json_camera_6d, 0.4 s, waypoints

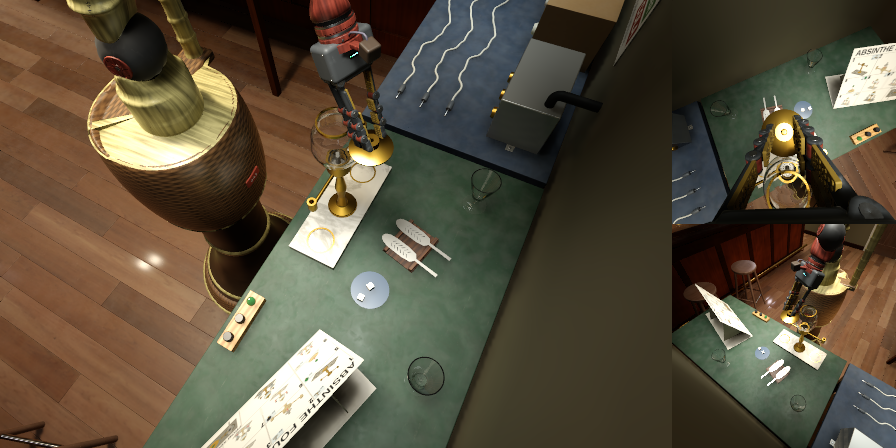R 62 -166 726, 33 70 64, -78 58 -23, 29. Base. Camera 1862, -6 -44 -89
{"arm": {"position": [0.062, -0.166, 0.726], "rotation": [0.528, 0.423, -0.736, -0.784, 0.575, -0.232], "gripper": 0.029}, "base": [0.000, 0.000, 0.000]}

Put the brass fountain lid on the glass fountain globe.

{"arm": {"position": [0.003, -0.243, 0.743], "rotation": [0.531, 0.429, -0.731, -0.784, 0.575, -0.233], "gripper": 0.000}, "base": [0.000, 0.000, 0.000]}
